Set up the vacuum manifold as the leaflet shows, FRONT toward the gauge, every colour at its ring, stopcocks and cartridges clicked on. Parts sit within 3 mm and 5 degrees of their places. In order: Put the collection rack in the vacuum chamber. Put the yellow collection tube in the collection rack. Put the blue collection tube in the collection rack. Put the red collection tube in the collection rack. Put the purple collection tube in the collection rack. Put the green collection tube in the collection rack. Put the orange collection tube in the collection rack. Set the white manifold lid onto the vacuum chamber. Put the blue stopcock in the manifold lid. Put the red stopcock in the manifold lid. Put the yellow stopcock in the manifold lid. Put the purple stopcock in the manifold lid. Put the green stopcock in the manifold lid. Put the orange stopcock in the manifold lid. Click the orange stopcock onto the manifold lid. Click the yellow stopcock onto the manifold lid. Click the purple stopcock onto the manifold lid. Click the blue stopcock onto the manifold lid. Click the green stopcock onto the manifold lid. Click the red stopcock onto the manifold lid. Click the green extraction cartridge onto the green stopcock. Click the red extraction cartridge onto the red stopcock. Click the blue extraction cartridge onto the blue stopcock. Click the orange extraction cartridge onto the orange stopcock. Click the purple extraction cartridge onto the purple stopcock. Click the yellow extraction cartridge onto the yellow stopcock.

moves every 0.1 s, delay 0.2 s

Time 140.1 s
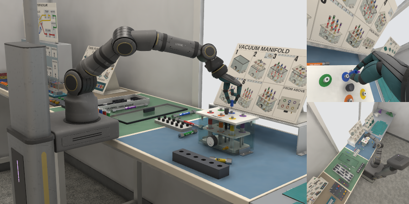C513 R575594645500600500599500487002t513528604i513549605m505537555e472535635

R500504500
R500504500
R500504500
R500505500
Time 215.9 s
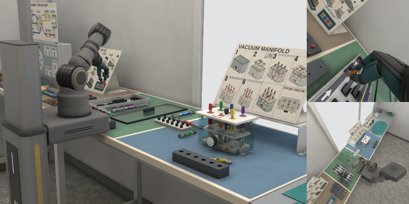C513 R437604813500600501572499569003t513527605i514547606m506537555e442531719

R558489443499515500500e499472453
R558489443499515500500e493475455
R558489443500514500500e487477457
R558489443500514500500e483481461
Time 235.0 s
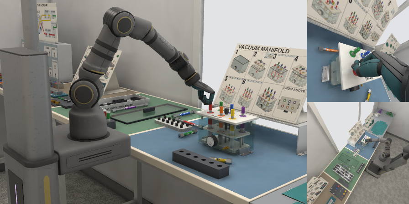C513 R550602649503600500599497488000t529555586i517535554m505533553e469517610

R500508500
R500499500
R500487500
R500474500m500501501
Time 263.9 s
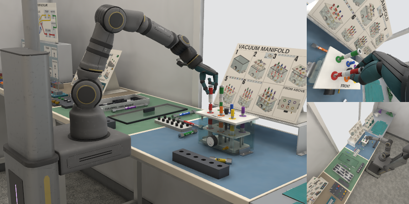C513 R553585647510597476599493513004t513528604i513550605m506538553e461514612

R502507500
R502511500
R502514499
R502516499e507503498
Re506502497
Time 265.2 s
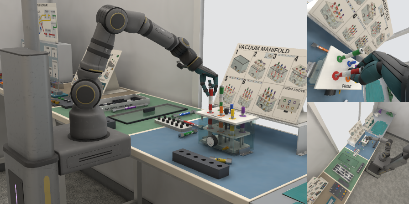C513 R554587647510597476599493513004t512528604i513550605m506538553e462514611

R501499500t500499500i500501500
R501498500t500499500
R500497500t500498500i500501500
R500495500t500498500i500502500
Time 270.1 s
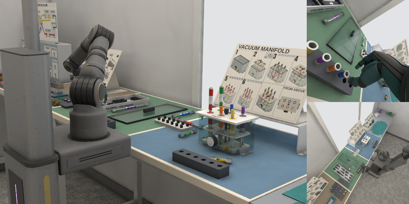C513 R438613720514597479592495538017t513518604i513560605m506536562e448535657

R501527500
R501522500
R501514499
hold
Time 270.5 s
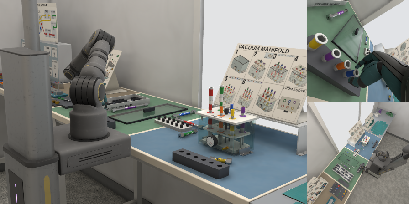C513 R438623720514597479592495538017t513518604i513560605m506536562e448540661

hold
Rt500503500i499498500
Rt500505500i499496500
Ri500496500
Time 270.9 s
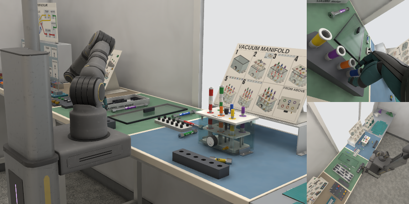C513 R438624720514597479592495538016t513519604i513559605m506536562e448540661

Rt500504500i500495500
Rt500504500i500495500
Ri500495500
Rt500504500i501495500
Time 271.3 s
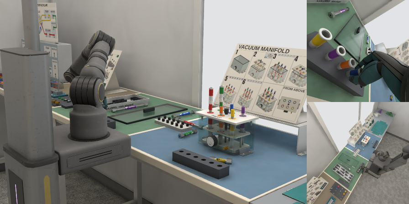C513 R438624720514597479592495538008t513524604i513554605m506536562e448540661

Rt500504500i501495500
Rt500502499i500497499
Rt500507498i501492497m500500498
Rt501512496i502488495m500500497
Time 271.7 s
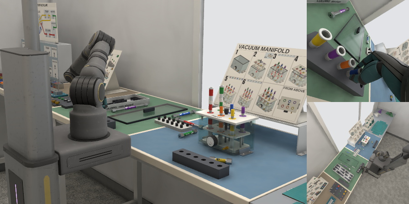C513 R438624720514597479592495538005t513526605i513551606m506536562e448540661

Rt501513496
R501498500t501514496i502488496m500500497
R501493500
R501486500m500500497
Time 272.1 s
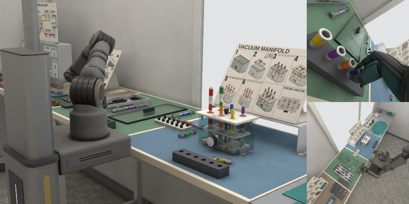C513 R438624720514597479592495538004t513527604i513549605m506537559e448540661

R501478499t502513496
R501474499
R501475499m500500498
R501481500
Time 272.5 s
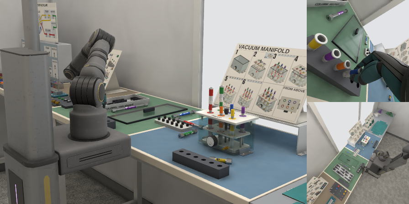C513 R438618720514597479592495538004t513527604i513550605m506537556e448537659

R501488500
Rm500501498
hold
hold
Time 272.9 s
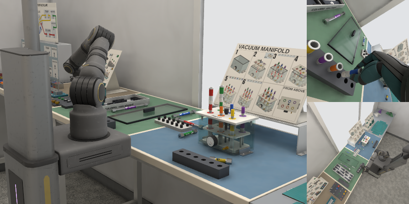C513 R438613720514597479592495538004t513527604i513550605m506537554e448535657

hold
R501490499
R503478498500499500500
R511463494
R520453489500498500500e511474473
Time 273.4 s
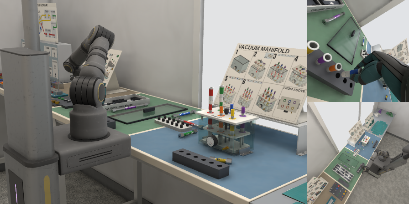C513 R438610720514597479592495538004t513527604i513550605m506538553e448534656

R535450482500496500500
R548452475500495500500
R559459469500494500500
R566467465500493500500
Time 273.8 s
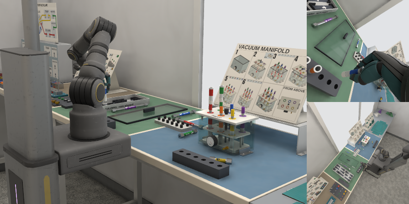C513 R448594714514597480591495542004t513527604i513550605m506538553e452523644

R570474463499492500500
R572479462499492500500
R573481461499493500500
R573482461500493500500
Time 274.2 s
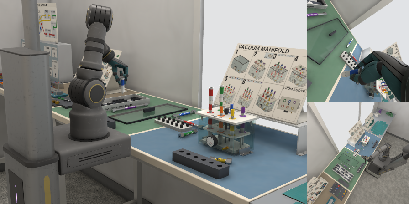C513 R471585702516597481586496550004t513527604i513550605m506538553e447512621

R573482462500492499500
R573482462500492499500
R574481462500492499500
R574481462500492500500
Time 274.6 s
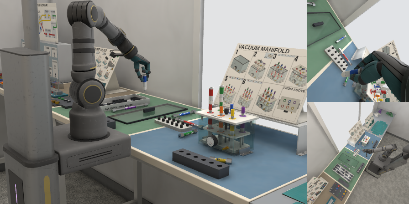C513 R495579688517597483582496558004t513527604i513550605m506538553e436510611

R574482462500492500500
R574482461499492499500
R573483461499492499500
R573482461499492499500
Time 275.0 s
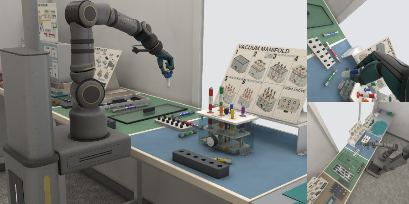C513 R520572675518597485576496565004t513527604i513550605m506538553e439510610

R573483461499492499500
R573484462499491499500
R573489462500491499500
R572494463500491499500
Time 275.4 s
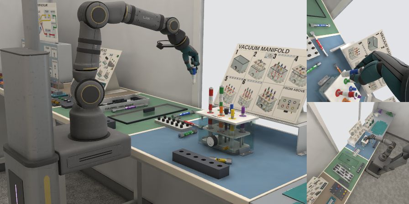C513 R545566661520597485570497572004t513527604i513550605m506538553e450511611

R565506466500493499500
R556517470500494499500
R541531478500495500500
R528539485
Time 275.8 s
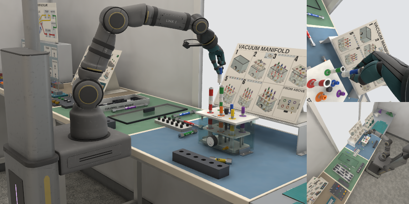C513 R567567649521597487563497578004t513527604i513550605m506538553e468517612

R515538492
R506530497
R501518500
R500509500
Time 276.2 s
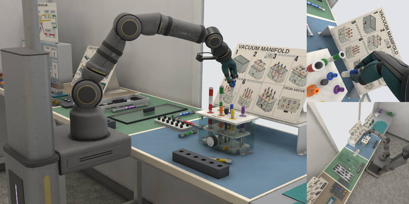C513 R574579645521597488561497579004t513527604i513550605m506538553e476521611

hold
hold
hold
hold
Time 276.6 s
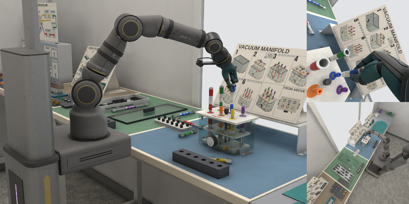C513 R574582645521597488561497579004t513527604i513550605m506538553e476521611

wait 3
R500500500
hold
hold
R499502501
R499504501499499499500
R499505501
R500504501
R501503500
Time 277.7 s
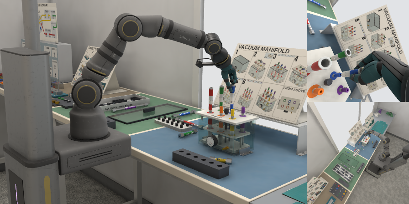C513 R574583645522597487560497580004t513527604i513550605m506538553e476521611

R501503500
R500503500
R500503500
R500505500
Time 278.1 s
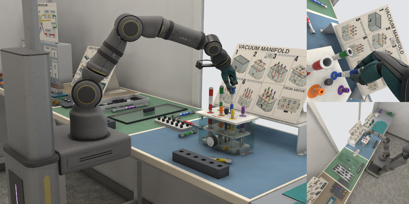C513 R574584645522597487560497580004t513527604i513550605m506538553e476521611

R500506500
R500506500
hold
hold
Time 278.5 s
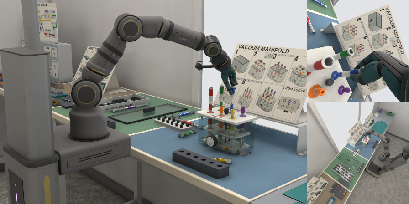C513 R574585645523597487560496580004t513527604i513550605m506538553e476521611

R501508500
R502512500
R502515500
R502516500
hold
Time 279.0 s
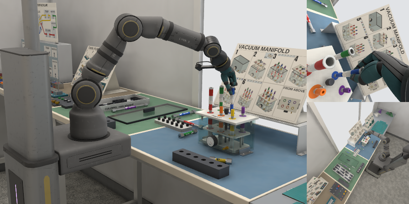C513 R574586645523596487560496580004t512527604i513550605m506538553e477522610

R501511500
hold
hold
R501506500
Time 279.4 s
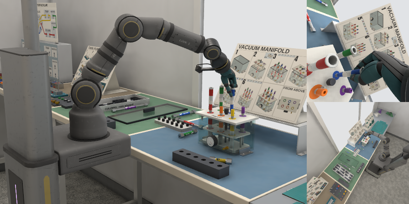C513 R574587645524596487560496580004t512527604i513550605m506538552e477522610

R501503500
R501500500
R501499500t501510497i501490497
R501498500t500503499i500497499
R501498500t500499500i500501500
R501497500t500499500i500501500
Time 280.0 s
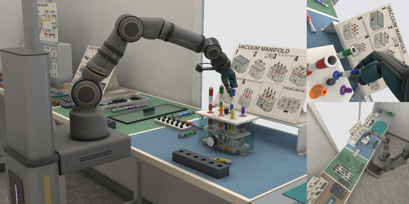C513 R574587645522597487560497580004t512527604i513550605m506538553e477522610

R501496500t500498500i500502500
R501495500t500498500i500502500
R500493500t500495500i500506500m500500501
R500486500t501495500i500506500m500500503
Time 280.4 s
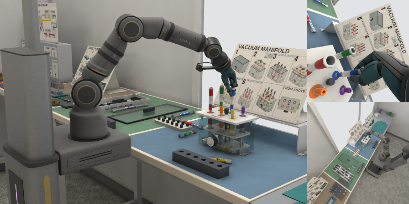C513 R574586645522597487560497580008t512524604i513552605m506538553e477522611

R499477501t501499500i500502500m500500505
R498468504t500497500i499504500m500500505
R494465510t500498500i500503500m499500505
R486471525m499500502
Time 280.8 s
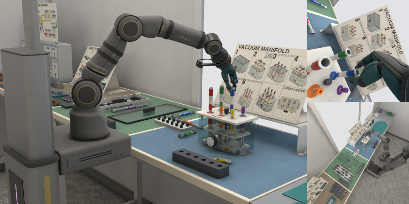C513 R574580645522597487560497580014t513521604i513557605m506538557e475521611

R477482540m500500502
R467495554
R460505561
R453511564501500500500m500500501
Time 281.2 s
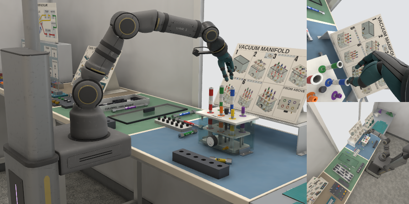C513 R569571655522597487560497580018t513519604i513560606m505537560e470518615

R449514564m500499502
R445515561
R443515558
R440515555
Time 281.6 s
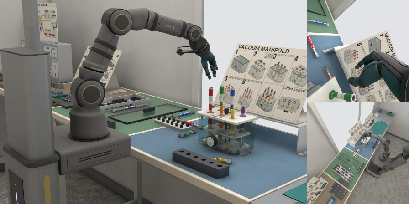C513 R554575677523597488560496580017t513519604i513560606m506537562e463516620

R437514552
R434514548
R432514545
R430514541501501501500
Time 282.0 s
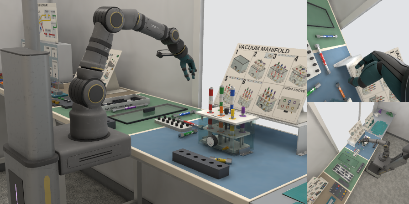C513 R533580696523597488560496580017t513519604i513560606m506536563e456515625

R428514537
R425515533
R424515529
R423515526501500500500
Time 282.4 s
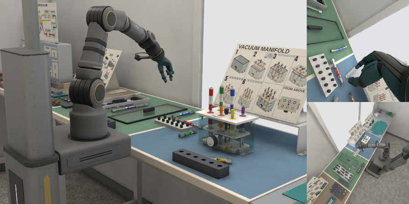C513 R509585711522597488561496579017t513519604i513560606m506536563e450515629

R422514523
R421514519
R420514516
R420514512
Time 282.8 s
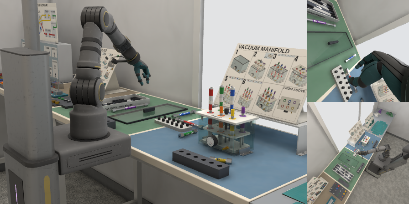C513 R482590721523597489560495580017t513519604i513560606m506536563e444516632

R420515509
R421517507e483510518
R425521504
R439529502
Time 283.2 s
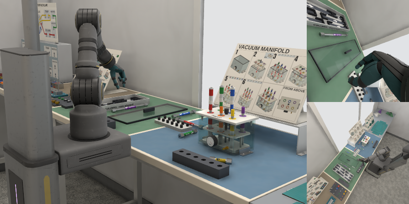C513 R455595726523597489561495579017t513519604i513560606m506536563e437518638

R456536500
R476535500
R490529499
R498517500
